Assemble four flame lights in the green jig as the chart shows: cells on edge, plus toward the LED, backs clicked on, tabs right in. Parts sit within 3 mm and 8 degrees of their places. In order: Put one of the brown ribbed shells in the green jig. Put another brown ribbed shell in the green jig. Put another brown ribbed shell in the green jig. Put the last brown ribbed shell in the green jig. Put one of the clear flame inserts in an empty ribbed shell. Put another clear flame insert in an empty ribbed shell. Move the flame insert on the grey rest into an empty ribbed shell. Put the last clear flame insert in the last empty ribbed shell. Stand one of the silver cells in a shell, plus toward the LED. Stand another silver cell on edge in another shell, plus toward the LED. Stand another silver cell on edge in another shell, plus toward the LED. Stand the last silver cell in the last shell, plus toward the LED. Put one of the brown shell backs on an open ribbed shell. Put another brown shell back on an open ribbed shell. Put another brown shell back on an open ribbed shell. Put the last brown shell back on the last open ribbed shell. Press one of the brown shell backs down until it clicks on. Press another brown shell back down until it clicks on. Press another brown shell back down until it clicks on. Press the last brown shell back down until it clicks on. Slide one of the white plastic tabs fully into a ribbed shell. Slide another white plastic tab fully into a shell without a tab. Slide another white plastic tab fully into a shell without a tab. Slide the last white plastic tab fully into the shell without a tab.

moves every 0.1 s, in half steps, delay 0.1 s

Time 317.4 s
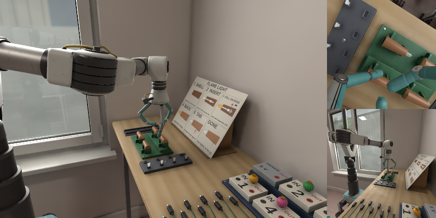C519 R492601466499600500464500593010t500498701i513508646m486508646e453519383

R510528501
R505534495
R501540492
R501546490
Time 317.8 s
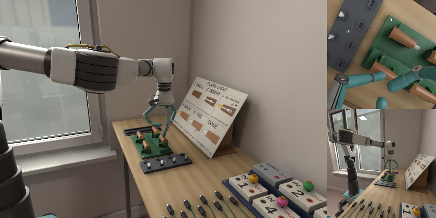C519 R496603467500600500463500593011t500504698i513508646m486508646e453519386

R497546492t500494503
hold
Rt500489506
R494538503t500486508
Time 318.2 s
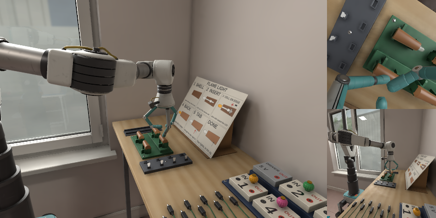C519 R496604465501600501463499593016t500511692i513508646m486508646e452521385

Rt500484509
R494534503t500482510
R493516507t500481510
R491492511t500481510
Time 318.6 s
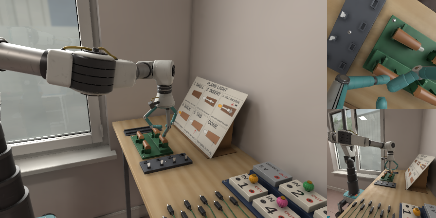C519 R496604466500600501463499593016t500511693i513508646m486508646e452521385

R491466511t500482509
R489446508498502498500t500482508
R472446504501502492500t500489504
R450462505506500481500t500505498e497486450
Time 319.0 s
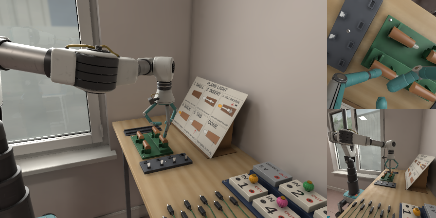C519 R496600468500600500464500593014t500491703i513508646m486508646e453519386

R426488504510500470500t500511496e493500434
R408504506513500464500t500510496e489514429
R394512510515500462500e485526435
R392512510517500459500
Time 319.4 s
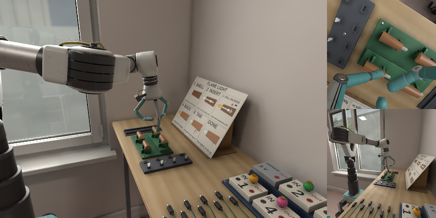C519 R487596468515599505464501593009t500499700i513508646m486508646e452518376

R405512510516500466500
R425508510512498472500
R454504506508500483500
R478502505
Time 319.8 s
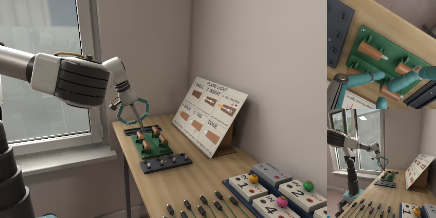C519 R472598470536592514464500593009t500500700i513508646m486508646e450524370

hold
hold
R496498501
hold
Rt500488504i505502513m496502513
